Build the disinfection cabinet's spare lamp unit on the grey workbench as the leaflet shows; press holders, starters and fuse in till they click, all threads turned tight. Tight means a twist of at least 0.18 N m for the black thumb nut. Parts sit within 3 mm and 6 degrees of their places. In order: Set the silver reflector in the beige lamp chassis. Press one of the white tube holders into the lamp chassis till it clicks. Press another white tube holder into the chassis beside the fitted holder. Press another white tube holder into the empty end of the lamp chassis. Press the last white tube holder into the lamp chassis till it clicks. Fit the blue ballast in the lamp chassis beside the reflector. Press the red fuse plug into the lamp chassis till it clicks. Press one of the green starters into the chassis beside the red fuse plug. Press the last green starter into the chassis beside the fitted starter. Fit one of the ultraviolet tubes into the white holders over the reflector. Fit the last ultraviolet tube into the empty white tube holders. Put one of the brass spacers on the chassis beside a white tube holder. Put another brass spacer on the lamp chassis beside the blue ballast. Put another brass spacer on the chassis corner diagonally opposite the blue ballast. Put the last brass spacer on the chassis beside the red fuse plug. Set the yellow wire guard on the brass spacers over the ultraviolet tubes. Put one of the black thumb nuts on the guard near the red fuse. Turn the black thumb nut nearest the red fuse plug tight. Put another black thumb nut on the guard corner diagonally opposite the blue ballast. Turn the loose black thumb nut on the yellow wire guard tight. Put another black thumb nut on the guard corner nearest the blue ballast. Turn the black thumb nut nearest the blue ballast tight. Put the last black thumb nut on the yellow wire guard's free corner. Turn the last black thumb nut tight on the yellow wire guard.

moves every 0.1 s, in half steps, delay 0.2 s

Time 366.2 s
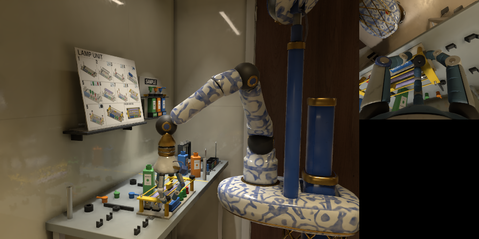C505 R493592489501600501404501472036t500475647i523511647m475508647e562486498

R496498493499384501500m507513501e487492527
R499500499500384500500m503507500e489494523
R501498501500386500500m500501500
R500498503500386500500
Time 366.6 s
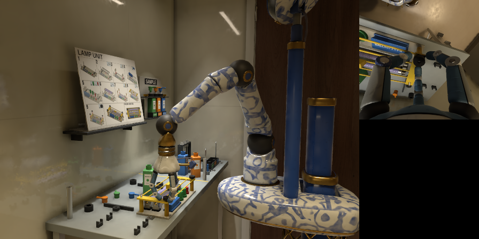C505 R493592489500600501456501410034t500475647i522512647m479512647e559483505

R500500500500386500500m499499500
R500500500500386500500e487496521
R500500500500386500500
R500500500500392500500
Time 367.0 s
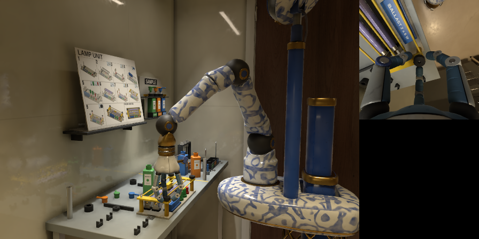C505 R493592489500600501537501407034t500475647i522512647m479513647e556481511

R499498501500432500500
hold
hold
hold
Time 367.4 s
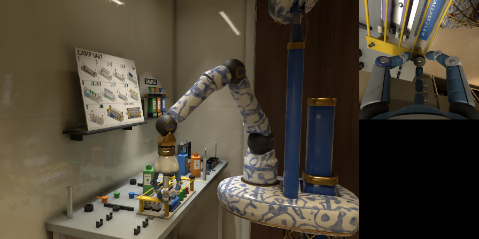C505 R493592489500600501588500453035t500475647i522512647m479513647e553481515

Rt500503500i497499500m502498500
Rt500505500i495498500m504497500
Rt500505500
Rt500505500i495497500m504498500
Rt500505500i495497500m504498500
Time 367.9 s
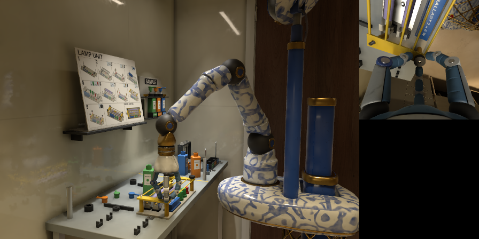C505 R493592489500600501589500454030t500477647i520512647m480512647e553481515

Rt500505500i499499500m504498500
Rt500504498i494496497m505497498
Rt500513494i483490490m516491491
Rt500517491i477487486m521488487
